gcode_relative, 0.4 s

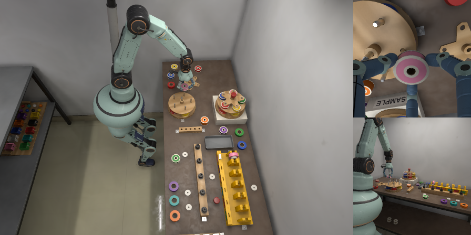R 347 38 134, 0 0 -100, 70 72 0, 45, tips 0 -32 146, 26 15 146, -26 15 146. Base. Camera 242 -947 1290, 3 54 -84, 100 -5 0

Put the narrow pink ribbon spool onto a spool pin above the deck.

G91 G1 X-1.6 Y-16.9 Z-9.6 A0.0 B-0.1 C-1.2 S30.6
